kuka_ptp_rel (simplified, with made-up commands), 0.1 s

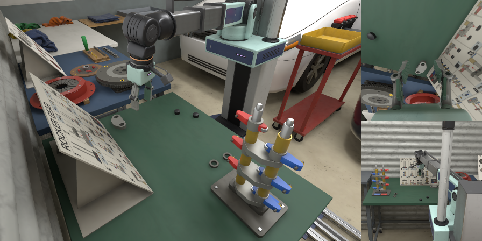R joints -20 95 153 153 -9 -94 87, 781 226 915, 6 -14 -99, 92 38 0, 55. Torso joints 586. Camera 1031 759 1264, -49 -63 -60, -78 62 -2

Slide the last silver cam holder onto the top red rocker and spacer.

PTP_REL {A1 1.73, A2 -0.92, A3 1.0, A4 1.0, A5 0.65, A6 0.83, A7 2.09}
